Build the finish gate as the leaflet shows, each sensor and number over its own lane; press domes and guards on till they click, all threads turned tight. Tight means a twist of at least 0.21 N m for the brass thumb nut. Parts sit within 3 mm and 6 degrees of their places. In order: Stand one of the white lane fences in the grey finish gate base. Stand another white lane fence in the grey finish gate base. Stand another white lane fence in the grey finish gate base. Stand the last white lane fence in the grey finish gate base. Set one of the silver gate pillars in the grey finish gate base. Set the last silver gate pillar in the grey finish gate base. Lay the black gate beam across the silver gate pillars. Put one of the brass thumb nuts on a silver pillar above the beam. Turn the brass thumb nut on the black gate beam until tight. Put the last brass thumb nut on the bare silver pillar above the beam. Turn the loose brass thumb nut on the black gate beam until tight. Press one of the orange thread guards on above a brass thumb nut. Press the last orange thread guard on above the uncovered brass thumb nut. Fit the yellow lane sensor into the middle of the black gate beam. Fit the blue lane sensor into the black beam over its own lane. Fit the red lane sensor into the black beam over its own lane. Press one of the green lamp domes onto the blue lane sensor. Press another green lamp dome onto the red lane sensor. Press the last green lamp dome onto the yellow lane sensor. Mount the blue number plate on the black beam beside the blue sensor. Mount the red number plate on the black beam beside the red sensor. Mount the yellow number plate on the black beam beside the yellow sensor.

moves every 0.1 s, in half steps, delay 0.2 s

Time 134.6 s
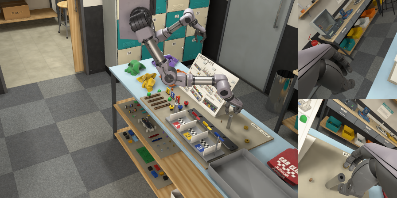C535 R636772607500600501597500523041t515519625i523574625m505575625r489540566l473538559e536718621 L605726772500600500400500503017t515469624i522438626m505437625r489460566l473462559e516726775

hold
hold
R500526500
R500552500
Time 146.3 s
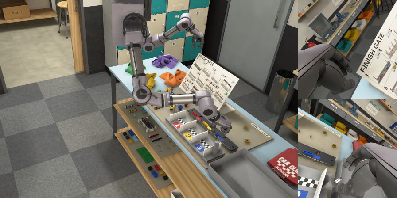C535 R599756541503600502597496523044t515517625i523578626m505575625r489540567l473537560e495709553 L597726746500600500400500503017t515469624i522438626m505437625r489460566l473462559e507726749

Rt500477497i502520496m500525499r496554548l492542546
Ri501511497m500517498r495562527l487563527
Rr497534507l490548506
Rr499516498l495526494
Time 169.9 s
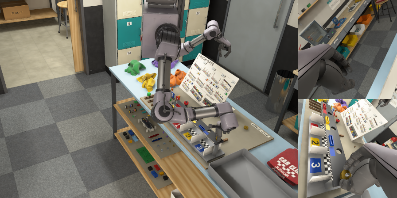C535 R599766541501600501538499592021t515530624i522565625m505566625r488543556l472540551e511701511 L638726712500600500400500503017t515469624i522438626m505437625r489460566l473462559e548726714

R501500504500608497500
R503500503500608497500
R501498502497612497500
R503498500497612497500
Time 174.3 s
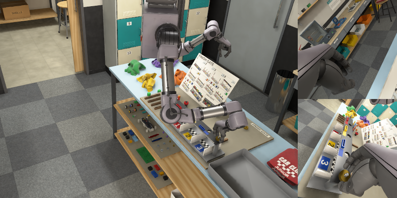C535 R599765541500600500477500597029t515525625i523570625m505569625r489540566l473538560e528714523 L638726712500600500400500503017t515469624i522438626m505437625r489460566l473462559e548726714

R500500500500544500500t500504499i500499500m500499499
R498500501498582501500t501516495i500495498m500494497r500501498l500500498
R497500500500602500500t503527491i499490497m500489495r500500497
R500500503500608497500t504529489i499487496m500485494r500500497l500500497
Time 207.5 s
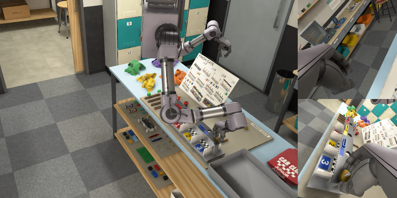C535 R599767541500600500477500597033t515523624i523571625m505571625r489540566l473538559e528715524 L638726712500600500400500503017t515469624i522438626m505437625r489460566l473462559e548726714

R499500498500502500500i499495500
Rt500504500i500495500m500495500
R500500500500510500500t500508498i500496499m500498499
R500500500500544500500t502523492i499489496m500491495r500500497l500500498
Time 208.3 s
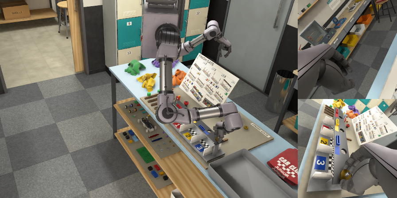C535 R599767541499600499518501598020t513530623i522565625m505564624r489540563l473538557e516707515 L638726711500600500400500503017t515469624i522438626m505437625r489460566l473462559e548726714

R500498503500608497500t506527490i499484495m500489496r500500497l500500498
R501498504500610497500t505523492i499487496m500490497r500500497l500500498
R501500504500610497500t505521493i499488496m500492497l500501498
R501500504499612498500t504518494i499489497m500493497r500501497l500501498
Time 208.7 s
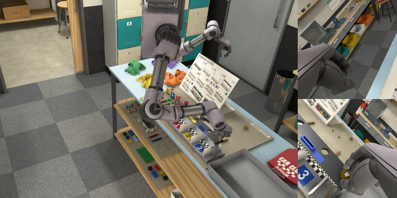C535 R599767541499600500583501555020t514529624i522565625m505564624r489540560l473538554e499706519 L638726711500600500400500503017t515469624i522438626m505437625r489460566l473462559e548726714

R501498504497612500500t504516495i499491497m500494498l500501498
R503498503497610500500t503515496m500495499
R501500502497610500500m500495498r500501499l500501499
R503500503497612500500r500502499
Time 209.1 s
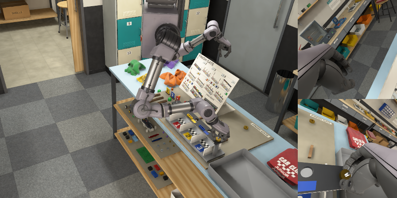C535 R599767541499600501595501469021t515529624i522566625m505564625r488541557l473539552e495724552 L638726711500600500400500503017t515469624i522438626m505437625r489460566l473462559e548726714

R501498502497610500500t504517495i499490497m500494497l500501499
R501498502498612501500t504519494i499489497m500493497
R503498500498612501500t504521493i499488496m500492497
R503498500498610501500t504522492i499487496m500491497
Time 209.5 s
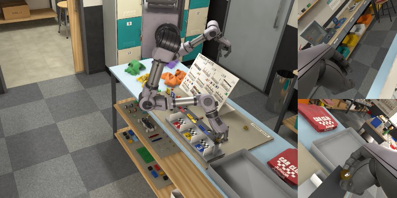C535 R599767541500600501541501409021t515529624i522566625m505564624r488543556l472540551e509731579 L638726712500600500400500503017t515469624i522438626m505437625r489460566l473462559e548726714

R503498500497602503500
R503496500497566503500i499487496
R500496500498524501500t506522493
hold
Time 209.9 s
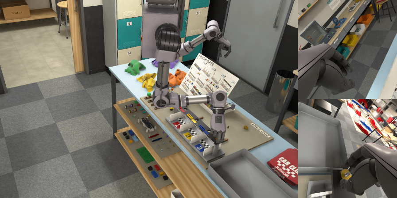C535 R600767541500600500478500402021t513529624i522565625m505565625r488543556l472540551e527732583 L638726712500600500400500503017t515469624i522438626m505437625r489460566l473462559e548726714

hold
Rt505519494i499488497m500492497
Rt505518494i499489497m500493497
R502496499t505517495
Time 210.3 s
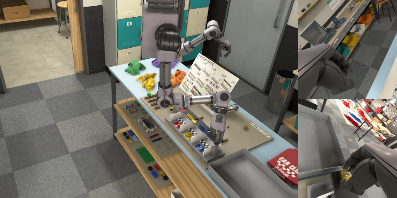C535 R600767541500600500474500403022t514529624i522565625m505565625r488543556l472540551e527732582 L638726712500600500400500503017t515469624i522438626m505437625r489460566l473462559e548726714

Rt505516495i499490497m500494498
Rt505515496
R503496500i499491497m500495498
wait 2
R502496499500500500500t503507498i500495499m500497499
R502498499500492500500t500499500i500499500m500499500
R502498499500456500500i500501500m500501500
R501498502500418500500
R500500503500400500500t501500500i500501500m500501500
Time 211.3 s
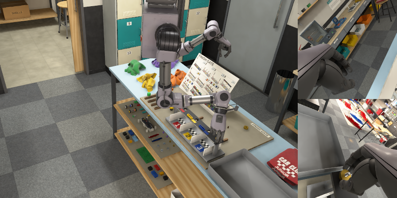C535 R600767541499600500487500401025t514527624i522567625m505566625r488543556l472540551e524732583 L638726712500600500400500503017t515469624i522438626m505437625r489460566l473462559e548726714

R498500501502404499500t500499500i500502500m500501500
R497500500502438499500t500496500i500504500m500504500
R497500500499478498500t499496500
Rm500502500
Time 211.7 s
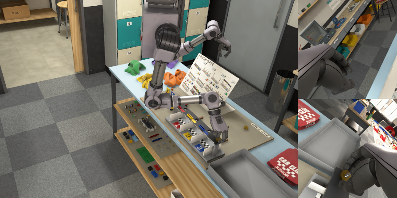C535 R600767541499600500548500412029t515525624i522569625m505568625r488543556l472540551e509731578 L638726711500600500400500503017t515469624i522438626m505437625r489460566l473462559e548726714

Rt500499500r500498505l500499504
Rr500499505l501497505
Rr500499505l501498506
R500502500r500499505l500499505
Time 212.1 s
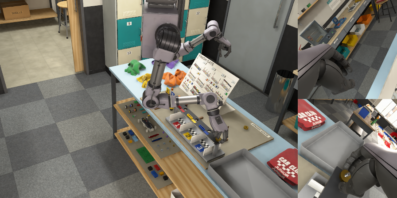C535 R600767541500600499550500413033t514522624i523571625m505570625r488542560l473538555e508731578 L638726712500600500400500503017t515469624i522438626m505437625r489460566l473462559e548726714

R500504500m500501500r500499505
Rr500499504l500500502
hold
hold
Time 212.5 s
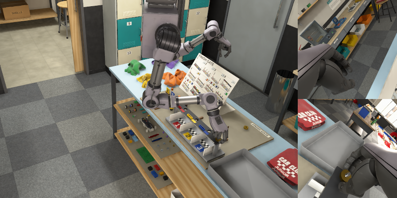C535 R600767541500600499550500413034t515522624i523571625m505571625r489541565l473538559e508731578 L638726712500600500400500503017t515469624i522438626m505437625r489460566l473462559e548726714

R500500500501500502500t500504500i500497500m500496500
Rt500505500i500495500m500495500
R500500500502502499500t500505500m500495500
R500500500t500504500i500495500m500495500
Rt501501500i500499500m500499500
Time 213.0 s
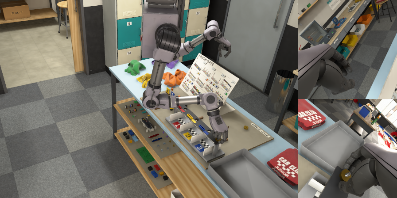C535 R600767541499600500549500413026t515526624i522567625m505567625r489540566l473538559e508731578 L638726712500600500400500503017t515469624i522438626m505437625r489460566l473462559e548726714

R500500500500506500500t502517495i499492498m500492497r500500499l500500499
R500500500500528500500t504533486i499484494m500485492r500500497l500500497
R500500500500552500500t506543478i498478491m500480489
R502498499498566501500t507541479m500480490r500500497l500500498
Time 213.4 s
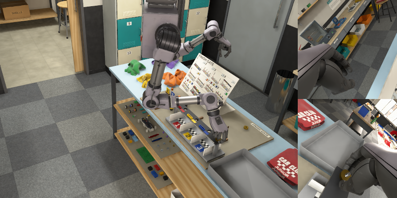C535 R600767541500600501545500411022t514528624i522565625m505565625r489540565l473538559e510731579 L638726712500600500400500503017t515469624i522438626m505437625r489460566l473462559e548726714

R500498497498570501500t509541479i498477491m500479490r500500497l500500498
R500498497498570501500t510540480i498478492m500480491l500500498
R499498498498566501500t511538482i498480493m500481492r500500497l500500498
R499498498501542502500t511534485i499483494m500483493l500501498
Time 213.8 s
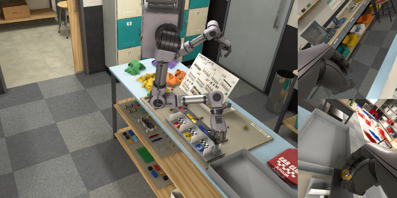C535 R600767541500600500498500400020t510530624i522564625m505565625r489540561l473538555e523732583 L638726712500600500400500503017t515469624i522438626m505437625r489460566l473462559e548726714

Rt512530488i499485495m500485494r500501497l500501498
Rt512526491i499488496m500487495l500501498
Rt511523492i499489496m500488495r500501498l500501498
Rt507517495i499492498m500491497
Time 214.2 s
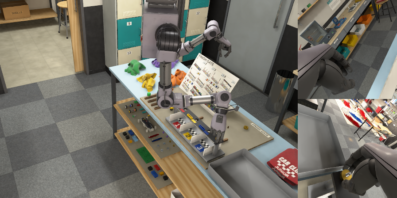C535 R600767541500600501474501403021t511529624i522564625m505565625r488541558l473538553e528732582 L638726712500600500400500503017t515469624i522438626m505437625r489460566l473462559e548726714

Rt498505499i500498500m500497499r500500501l500500501
R496500501500498500500t495499500i500501500m500501500
Ri500501500
R496500501500490500500t497500500i500501500m500501500
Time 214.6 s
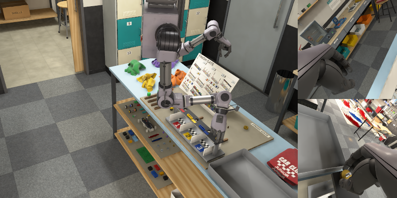C535 R600767541500600500474500403023t514528624i522564625m505566626r488541558l473539552e528732582 L638726712500600500400500503017t515469624i522438626m505437625r489460566l473462559e548726714

R498502501500456500500t498500499i500501500m500501500
R498502501501418502500t498498499i500503500m500503500
R498502501500398500500t500494499i501506500m500506500r500499502l500499502
R498498501499402498500t502495500i501506500m500504500r500499505l500499504
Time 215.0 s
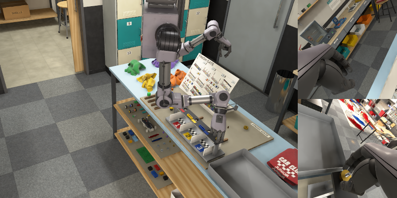C535 R600767541499600501505501400027t511526624i522567626m505568626r488541558l473539553e520732582 L638726712500600500400500503017t515469624i522438626m505437625r489460566l473462559e549726714

R498498501499436498500t503498501i500503500m500501500r500499506l500499505
Rt503501501i500499500r500500505
R501498502502494499500i500499500r500500503l500500503
Ri500499500
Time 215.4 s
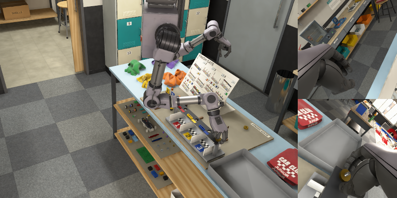C535 R600767541499600500549500413035t514522624i523572626m505571626r489540564l473538558e508731578 L638726712500600500400500503017t515469624i522438626m505437625r489460566l473462559e548726714

R500500500
Rt500503500i500498500m500498500r500500501
Rt500506500i499494500m500494500
R502500499499502498500
